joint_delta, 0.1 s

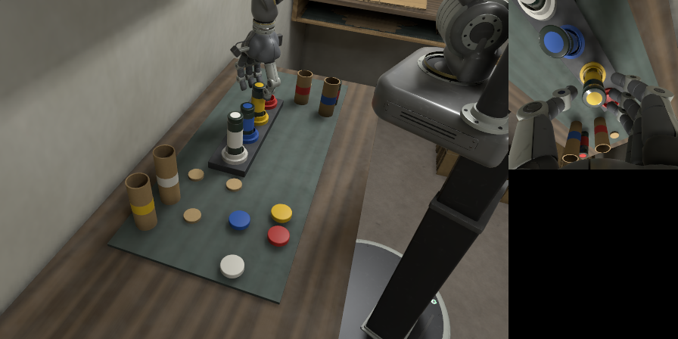R joints -33 37 -24 117 17 34 -4, 528 97 151, 2 -2 -100, 97 -24 3, 56, tips 0 -41 176, 30 39 178, 0 39 178, -30 39 178. Torso joints 912. Base. Camera -109 875 720, 47 -58 -67, -75 -67 5

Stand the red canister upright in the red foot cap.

R516474485505476524483501t500500500i500500500m500501500r500500500 B500500500
